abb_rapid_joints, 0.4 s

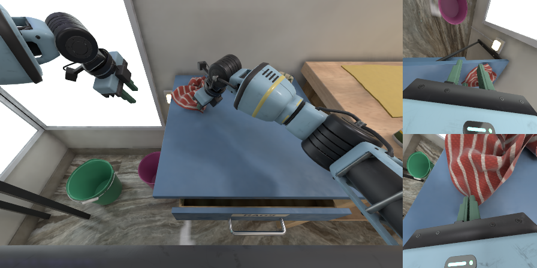R joints 101 9 -67 64 -118 71 3, 677 2 151, 32 33 -89, 72 -69 0, 2. L joints 141 43 -113 95 94 -59 -43, 624 225 250, 35 -16 -92, 93 -3 36, 35. Torso joints 356. Base. Head 0 52. Camera 207 0 571, 62 0 -79, 0 -100 0
T_ROB_R: MoveAbsJ [100.8,9.3,-66.6,64.3,-118.1,71.4,3.0], vmax, fine, tool0;
T_ROB_R: g_MoveTo 2.2;
T_ROB_L: MoveAbsJ [141.0,43.3,-113.4,94.5,94.1,-59.3,-43.1], vmax, fine, tool0;
T_ROB_L: g_MoveTo 35.0;
Set_torso [355.8];
Set_base [0.0,0.0,0.0];
Set_head [0.0,51.9];

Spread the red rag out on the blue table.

T_ROB_R: MoveAbsJ [98.1,18.9,-66.6,80.1,-117.1,75.6,6.5], vmax, fine, tool0;
T_ROB_R: g_MoveTo 4.2;
T_ROB_L: MoveAbsJ [140.5,40.2,-113.0,92.0,95.1,-61.4,-46.7], vmax, fine, tool0;
